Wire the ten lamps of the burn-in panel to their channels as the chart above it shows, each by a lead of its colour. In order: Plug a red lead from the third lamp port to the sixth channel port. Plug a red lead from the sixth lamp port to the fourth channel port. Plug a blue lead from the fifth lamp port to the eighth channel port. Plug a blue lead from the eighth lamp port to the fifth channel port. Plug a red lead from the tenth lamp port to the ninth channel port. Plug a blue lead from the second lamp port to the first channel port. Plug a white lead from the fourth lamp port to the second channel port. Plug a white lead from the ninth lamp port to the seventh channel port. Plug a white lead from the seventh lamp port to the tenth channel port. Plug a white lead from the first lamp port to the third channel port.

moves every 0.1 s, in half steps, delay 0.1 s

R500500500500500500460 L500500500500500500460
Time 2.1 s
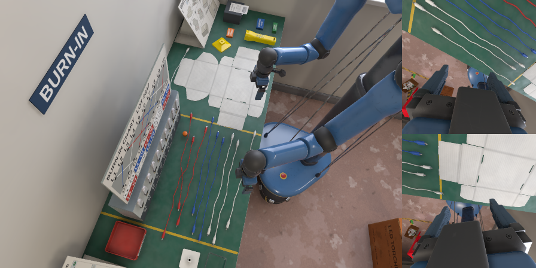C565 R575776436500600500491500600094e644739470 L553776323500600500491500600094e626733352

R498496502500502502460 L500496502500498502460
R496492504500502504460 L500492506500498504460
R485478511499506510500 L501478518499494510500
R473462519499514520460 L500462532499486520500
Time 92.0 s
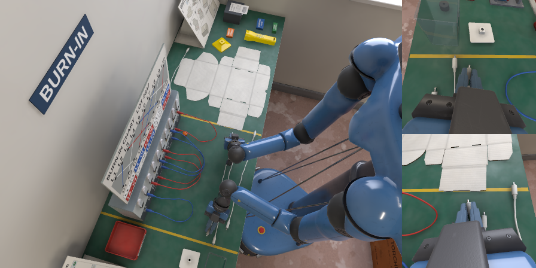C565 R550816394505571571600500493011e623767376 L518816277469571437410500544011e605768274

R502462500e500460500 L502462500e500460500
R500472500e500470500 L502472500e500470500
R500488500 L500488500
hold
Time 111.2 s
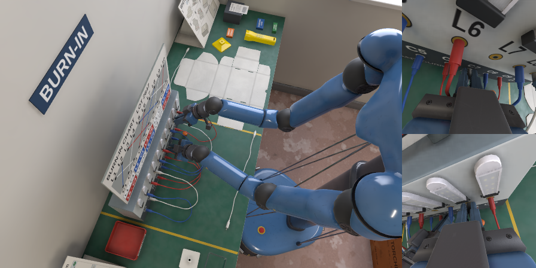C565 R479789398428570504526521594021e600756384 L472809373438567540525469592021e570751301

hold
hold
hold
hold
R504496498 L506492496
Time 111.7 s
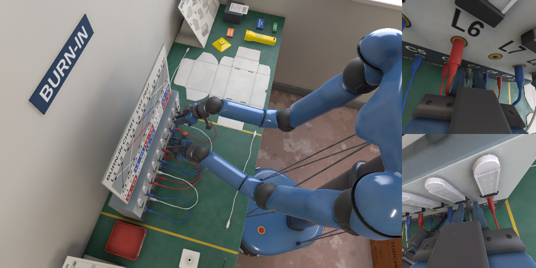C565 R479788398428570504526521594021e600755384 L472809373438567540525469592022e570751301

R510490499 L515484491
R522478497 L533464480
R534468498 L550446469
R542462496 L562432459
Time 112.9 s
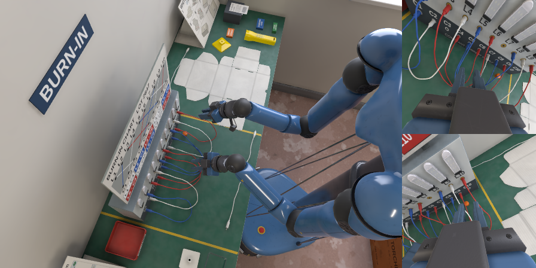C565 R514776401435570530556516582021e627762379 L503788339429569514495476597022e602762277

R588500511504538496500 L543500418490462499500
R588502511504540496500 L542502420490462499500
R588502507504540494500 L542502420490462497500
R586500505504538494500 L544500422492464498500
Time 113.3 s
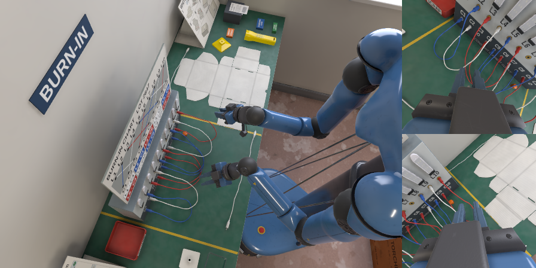C565 R533776404449570549577512562021e639762379 L513788322429570490469482593022e608762271

R584502503502538494500 L544500424492464498500
R584506499502540494500 L546504426490462495500
R584514495502540494500 L546508428490462495500
R585534493502538494500 L548522431492462496500
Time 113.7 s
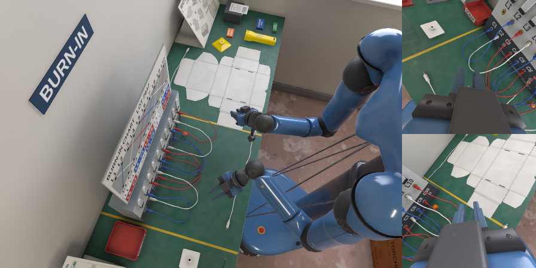C565 R552777404468571563592508538021e646761381 L523789306437570467444488582022e612761266

R583554491502538494500 L550536435492462494500
R583570487502540492500 L551544439492462494500
R581576484500540492500 L549548441494462494500
R571578482498538494500 L545550446494464494500
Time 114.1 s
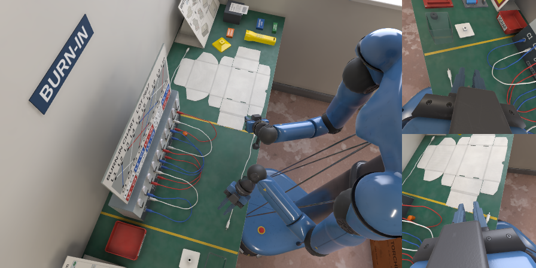C565 R570791402491571570599504509021e651760385 L534798292452571448423495563022e615760263

R559578481498536494500 L539550454494466494500
R539572486500528494500 L524548467496472494500
R519564491498520496500 L509540478498480496500
R506542496498512498500 L503526490500490498500
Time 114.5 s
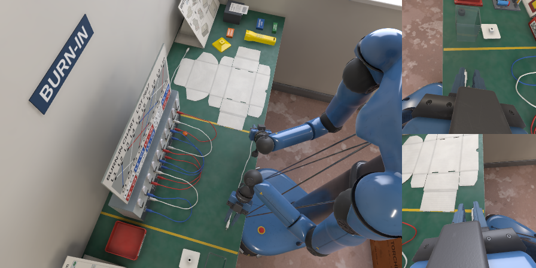C565 R580807399509570570599500488021e649760385 L540808285467571437411500546022e614760264

R500520498 L500514498500496498500
R500508498
hold
hold
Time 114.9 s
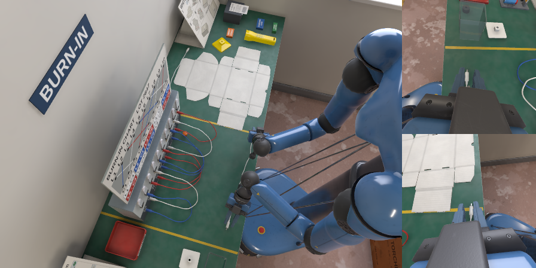C565 R580810398510571570599500486021e648760385 L540810284469571437410500544022e614761265

hold
R500502500500498500500 L500504500
R500508500500496500500 L500508500
R500522500500494500500 L500520500
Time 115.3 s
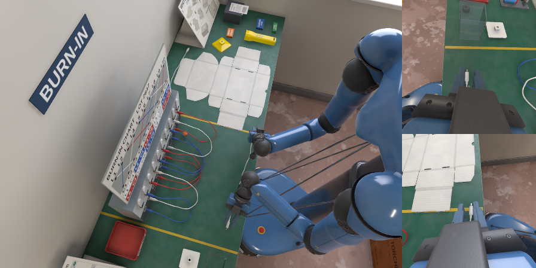C565 R580811398509571570599500487021e649760385 L540811284469571437410500544022e614761265

R500534500500492500500 L500532502
R498538500 L500536502
R498536500500496502500 L500536502
R500526500 L500526500
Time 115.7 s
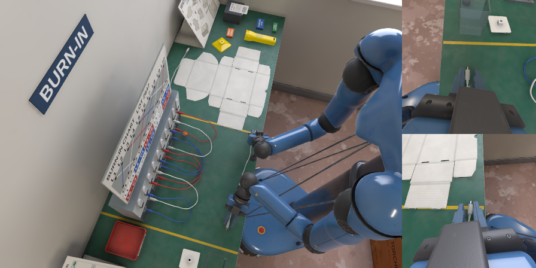C565 R579819399506571571600500491021e649760385 L540818285469571437410500544022e613761266

R502514500 L500512500
L500504500
hold
hold
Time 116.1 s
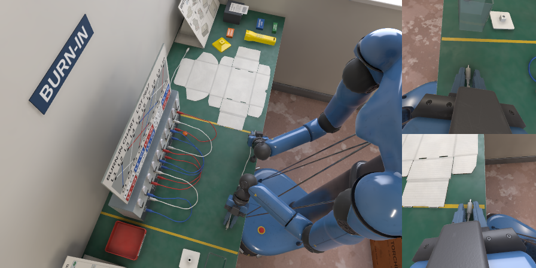C565 R580821399505571570600500492021e649760385 L540820285469571437410500544022e613761266

R500500500500500500478 L500500500500500500478
hold
hold
hold
hold
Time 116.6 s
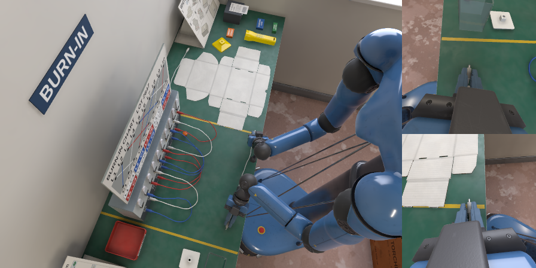C565 R580821399505571571600500492011e649760385 L540820285469571437410500544011e613761266

hold
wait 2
R500496500 L500496500
R498490498 L500490502
R494478500500498500500 L498478508500504502500
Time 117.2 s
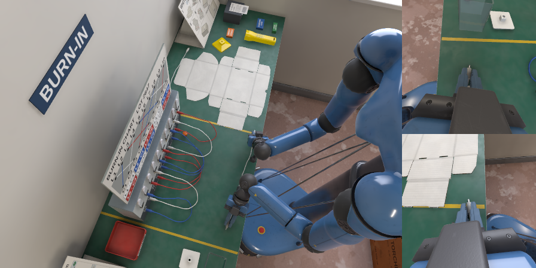C565 R580820398506571570600500492011e649760385 L540820285469571437410500544011e613761266

R486466503500492500500 L491464516500508502500
R469454512500484504500 L476448531502516502500
R453450521500474506500 L461438546502526504500
R440454531500466508500 L451442555502532504500
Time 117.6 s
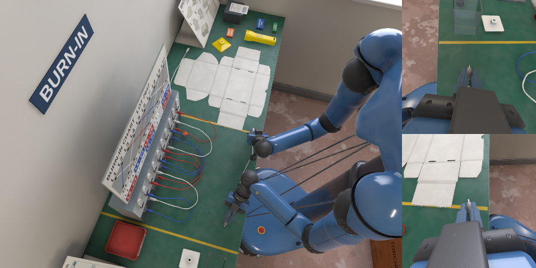C565 R574812400498571570600502501011e651760385 L536811290462571441415498553011e612761266

R436462535502464508500 L445450561504536504500
R434468532501462510500 L444454563504538504500
R432472528499462510500 L446458565504538504500
R430474526498462508500 L446460567506536504500
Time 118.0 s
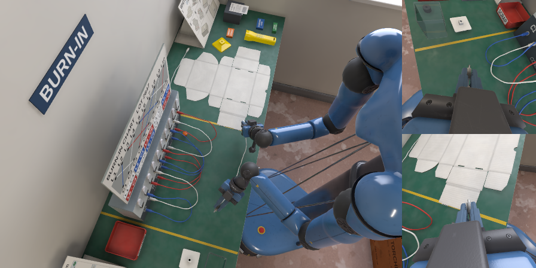C565 R560804407475571566596508528011e654759382 L524800303445571455433495574011e608761270

R429474524496462508500 L448460571506536504500
R429474520495462510500 L448460575506538504500
R429472518495462510500 L450460577506538504500
R429474516496462508500 L450460577506538502500
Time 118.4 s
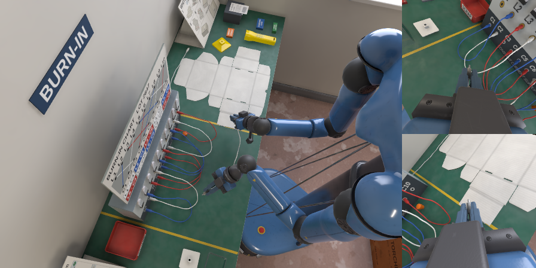C565 R545798412453570554583515553011e651760378 L512791319433570475456490589011e603762276

R427474514496462508500 L452458579506538502500
R427474512494462508500 L453458582508536502500
R427474510494462506500 L453460584508536500500
R427476508494462506500 L453464586506538500500
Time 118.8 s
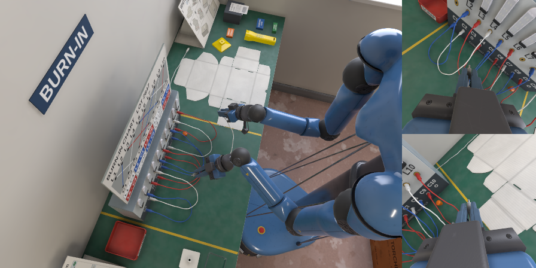C565 R529793414437569535564521574011e641761377 L501782336429570498482485597011e596761283

R430478506494462506500 L455468588506538500500
R436486502492462504500 L463480586506538500500
R444496499492464504500 L471492583506536500500
R450514495494468504500 L480506571506532498500
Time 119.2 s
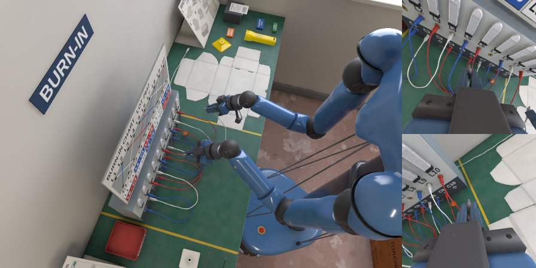C565 R514789415428568511540528587011e628762381 L492776355431569521511481598011e587759291

R452532491496474504500 L483516559506526498500
R446548491498484502500 L476528543504514500500
R438560493498494500500 L466538530502506500500
R434564492 L463540524
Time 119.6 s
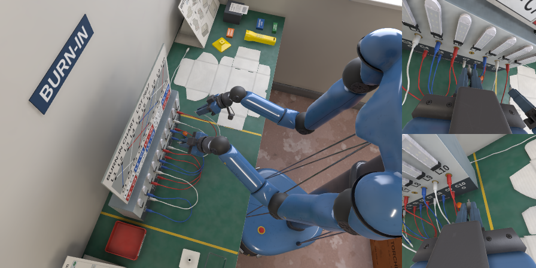C565 R502797414426567497525531592011e617760385 L486781367435569533526478594011e581756295

R438560493 L463536518
R453544487 L471526512
R467526482 L482516507
R481510485 L490506503
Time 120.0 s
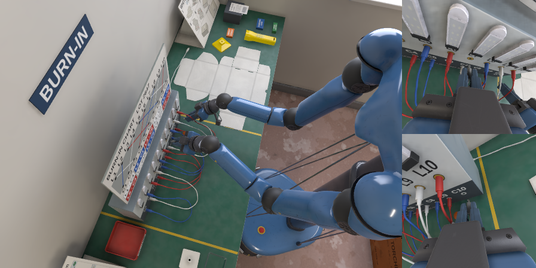C565 R489809411426567497525531592011e607758387 L478788371436569534526478594011e576754299

R488500491 L492500502
R492498498 L494498502
R494500502 L496500502
hold
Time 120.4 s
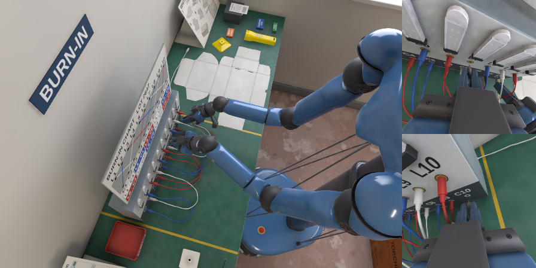C565 R487809410426567497525531592011e605757388 L476788371436569534526478594011e575753300

hold
L500498500
hold
hold
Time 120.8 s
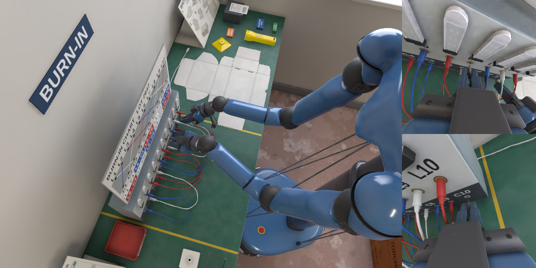C565 R487809410426567497525531592011e605757388 L476788372436569534526478594011e575753300

hold
R498498500 L498500502
R494498500 L496500504
R486498501 L490500505
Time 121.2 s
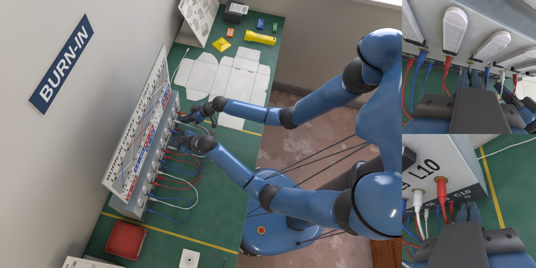C565 R486809410426567497525531592011e605757388 L476788372436569534526478594011e574753300

R480498505 L482500505
R476498507 L478500505
R475498509 L475498509500500500500
R475498509 L477498509
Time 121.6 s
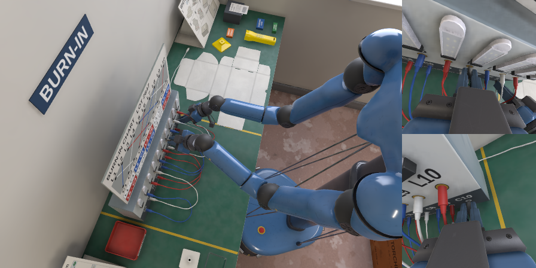C565 R483809410427568497525531592011e601755389 L473788373437570533526478594011e571751302

R476500507 L477500509
R478500507
L482500507
R484498505
